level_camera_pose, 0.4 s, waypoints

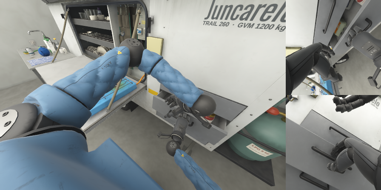R 250 554 375, 37 61 70, 40 -78 47, 33, tips 17 22 123, 26 70 125, 6 74 125, -15 71 121. L 141 408 335, -56 80 18, -41 -8 -91, 74, tips 17 -1 124, 28 -92 125, 6 -92 124, -17 -92 121. Head 38 42. Camera 1441, 0 66 75, 100 0 0
R563639344537561570540422547033t500500500i500500500m500500500r500500500 L535602334444580518459492409074t500500500i500500500m500500500r500500500 E500500

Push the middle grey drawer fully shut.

R571639354536563569541423548033m500500501 L535602334444580518459492409075i500501500m500499500r500499500
